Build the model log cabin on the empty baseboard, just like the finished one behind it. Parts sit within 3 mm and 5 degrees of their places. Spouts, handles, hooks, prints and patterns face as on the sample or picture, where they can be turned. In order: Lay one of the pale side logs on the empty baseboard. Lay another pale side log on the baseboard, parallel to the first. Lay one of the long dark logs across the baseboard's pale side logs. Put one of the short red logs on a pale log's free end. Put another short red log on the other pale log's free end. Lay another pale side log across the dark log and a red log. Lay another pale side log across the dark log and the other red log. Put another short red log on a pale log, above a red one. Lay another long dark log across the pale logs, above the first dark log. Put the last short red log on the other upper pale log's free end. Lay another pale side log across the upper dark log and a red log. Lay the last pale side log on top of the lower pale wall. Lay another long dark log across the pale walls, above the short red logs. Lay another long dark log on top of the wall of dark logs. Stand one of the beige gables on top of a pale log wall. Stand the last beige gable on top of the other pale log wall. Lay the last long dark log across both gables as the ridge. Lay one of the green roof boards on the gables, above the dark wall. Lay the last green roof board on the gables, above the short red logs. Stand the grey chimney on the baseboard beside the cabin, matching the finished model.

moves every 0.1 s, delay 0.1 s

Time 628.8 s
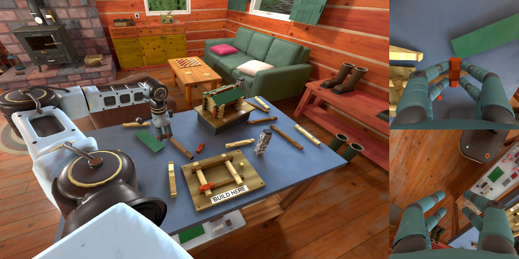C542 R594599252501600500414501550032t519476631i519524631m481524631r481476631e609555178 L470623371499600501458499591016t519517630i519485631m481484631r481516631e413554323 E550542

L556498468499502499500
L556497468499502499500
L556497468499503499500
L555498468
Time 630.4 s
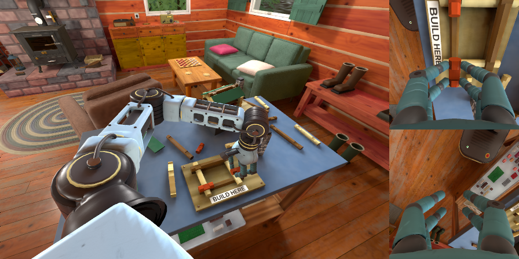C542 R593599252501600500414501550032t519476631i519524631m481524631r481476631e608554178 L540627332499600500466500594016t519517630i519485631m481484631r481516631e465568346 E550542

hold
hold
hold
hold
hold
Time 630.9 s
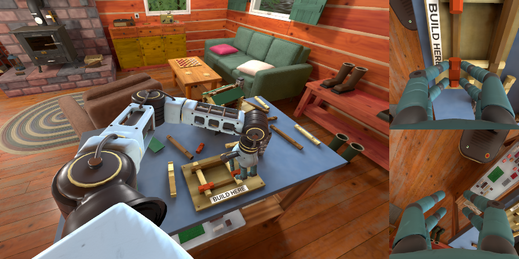C542 R593599252501600500414501550032t519476631i519524631m481524631r481476631e609555178 L541628332500600500466500594016t519517630i519485631m481484631r481516631e465568346 E550542

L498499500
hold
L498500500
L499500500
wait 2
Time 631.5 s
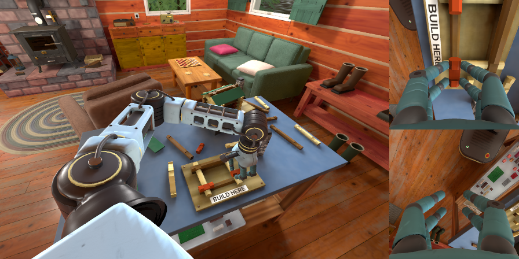C542 R593599252501600500414501550032t519476631i519524631m481524631r481476631e609555178 L540628333500600500466500594016t519517630i519485631m481484631r481516631e465568346 E550542

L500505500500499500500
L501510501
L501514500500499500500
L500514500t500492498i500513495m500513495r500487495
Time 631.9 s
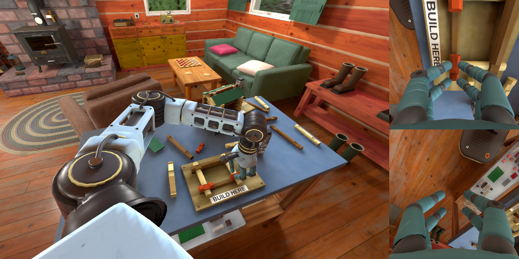C542 R593599252501600500414501550032t519476631i519524631m481524631r481476631e609555178 L541632333500600500465500594000t519510628i519495627m481494627r481507627e466569346 E550542

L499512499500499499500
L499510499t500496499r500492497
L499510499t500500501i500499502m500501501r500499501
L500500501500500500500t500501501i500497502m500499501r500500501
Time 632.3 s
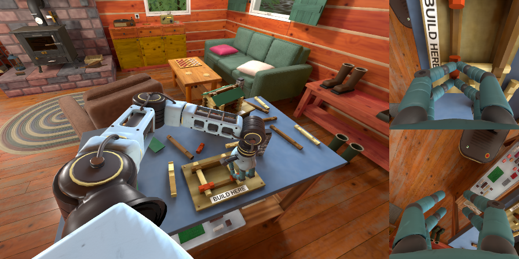C542 R594599253501600500414501550032t519476631i519524631m481524631r481476631e609555179 L541633334501600501464500593000t519510629i519497626m481494627r481507627e466570347 E550542

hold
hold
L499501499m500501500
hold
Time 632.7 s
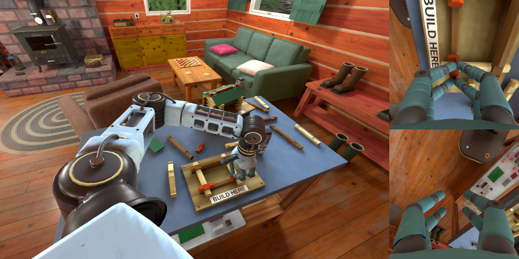C542 R593599252501600500414501550032t519476631i519524631m481524631r481476631e609555178 L541633333501600500464500593000t519511629i519497627m481492628r481507628e465570346 E550542

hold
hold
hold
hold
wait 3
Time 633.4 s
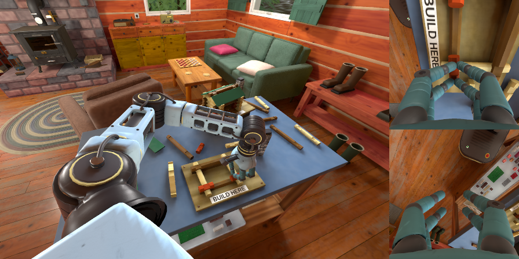C542 R593599252501600500414501550032t519476631i519524631m481524631r481476631e609555178 L541633333501600500464500593000t519511629i519497627m481493628r481508628e465570346 E550542

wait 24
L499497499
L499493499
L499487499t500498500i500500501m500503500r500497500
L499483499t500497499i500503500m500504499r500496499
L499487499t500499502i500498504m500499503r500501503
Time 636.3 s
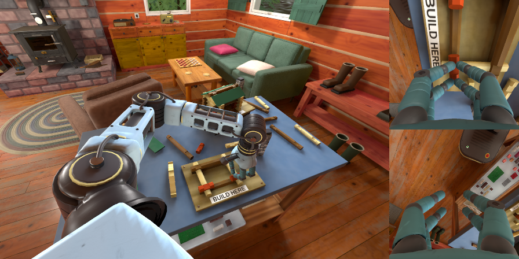C542 R593599252501600500414501550032t519476631i519524631m481524631r481476631e609554178 L541630333501600500464500593000t519510629i519495628m481493629r481507629e465569346 E550542

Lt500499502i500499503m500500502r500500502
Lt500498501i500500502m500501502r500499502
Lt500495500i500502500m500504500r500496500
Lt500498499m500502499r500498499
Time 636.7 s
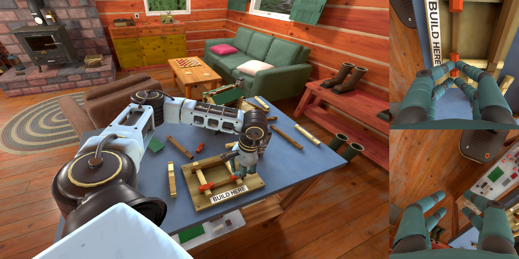C542 R593599252501600500414501550032t519476631i519524631m481524631r481476631e609554178 L541628333501600500464500593000t519508631i519494631m481493631r481507631e465568346 E550542

L500499501t500497499i500505498m500505498r500495498
L502499510t500502499i500500499m500500499r500501499
L505498521500501500500t500510500i500490500m500490500r500510500
L509498534500502500500t500515500i500483500m500484500r500516500
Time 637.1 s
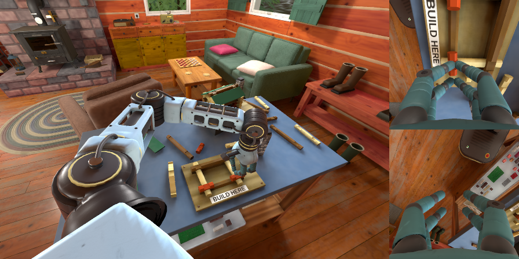C542 R593599252501600500414501550032t519476631i519524631m481524631r481476631e609555178 L542628337501600500464500593001t519510631i519493631m481492631r481509631e465568346 E550542

L512497544500503500500i500484500m500485500r500515500
L514497553500503500500t500508500m500490500
L516496559501504500500t500503500i500495500
L517496562501504500500
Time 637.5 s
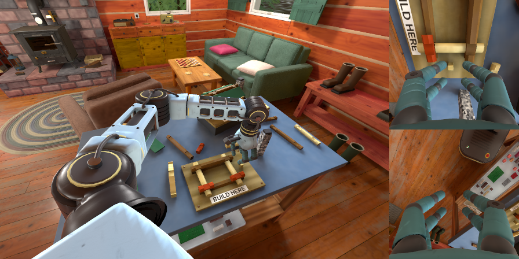C542 R593599252501600500414501550032t519476631i519524631m481524631r481476631e609554178 L547627355500600499468501595030t519523631i519478631m481477631r481523631e470568346 E550542

L517497562501504500500
L515500558501503500500
L513503552502503500500
L509509537
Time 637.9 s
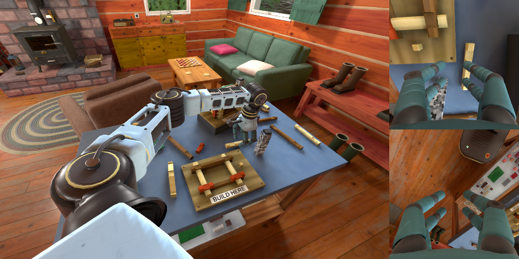C542 R593599252501600500414501550032t519476631i519524631m481524631r481476631e608554178 L552627376500600499472501596030t519523631i519477631m481477631r481524631e483567344 E550542

L505514521
L502512509
hold
hold
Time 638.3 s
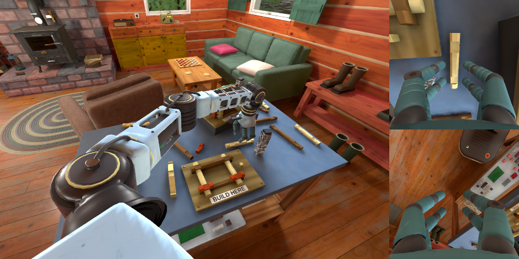C542 R593599252501600500414501550032t519476631i519524631m481524631r481476631e608554178 L554631382500600500473500596030t519523631i519477631m481477631r481524631e489568342 E550542

hold
L500508500
L501518501500501499500
L501523500
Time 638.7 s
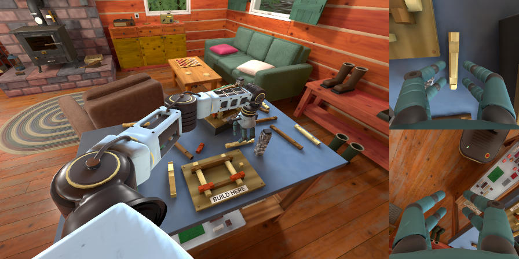C542 R593599252501600500414501550032t519476631i519524631m481524631r481476631e609554178 L554634382500600500473500596030t519523631i519477631m481477631r481524631e490569341 E550542

L500522500
L499517499
L499512499
L499507498
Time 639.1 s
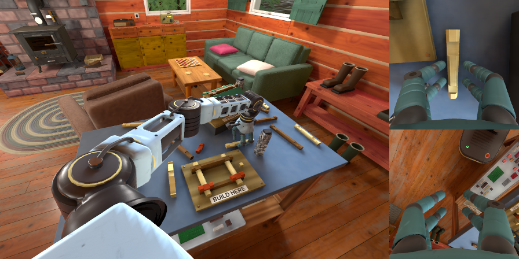C542 R593599252501600500414501550032t519476631i519524631m481524631r481476631e608554178 L554641382500600500474500597030t519523631i519477631m481477631r481524631e491572340 E550542

hold
L499500499
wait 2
Lt500495500i500505500m500505500r500496500
L499500499
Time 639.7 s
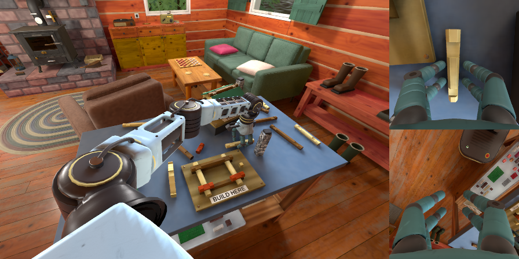C542 R593599252501600500414501550032t519476631i519524631m481524631r481476631e608554178 L555642382500600500474500597029t519523631i519478631m481477631r481523631e492573340 E550542

Lt500495500m500505500r500496500
Lt500495500i500505500m500505500r500496500
Lt500495500i500505500m500505500r500496500
Lt500501500i500500501m500505500r500496500
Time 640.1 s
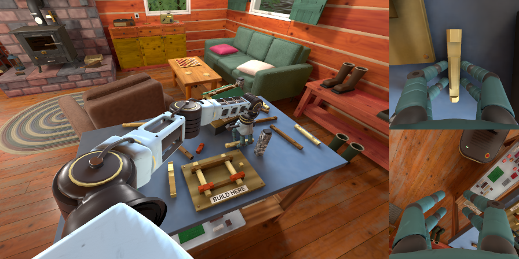C542 R593599252501600500414501550032t519476631i519524631m481524631r481476631e608554178 L555642382500600500474500597019t519517631i519482631m481483631r481519631e492573340 E550542

L499499499t500498499i500503499m500503499r500498499
L499497499t500493497i500510496m500509496r500492497
L499490499t500489496i500516494m500514494r500486495
L499481499t500488496i500517493m500516493r500484494
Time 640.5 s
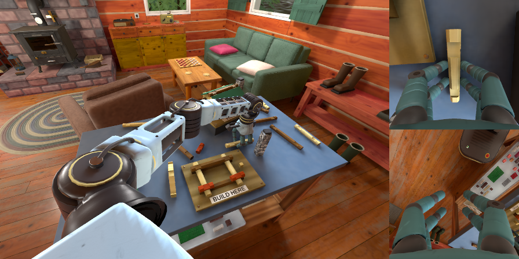C542 R593599252501600500414501550032t519476631i519524631m481524631r481476631e608554178 L555641382500600500474500597017t519517631i519483631m481484631r481518631e491572340 E550542

L497471497500501500500m500515494
L495464494500503500500
L488466488500509500500
L481474480500516500500
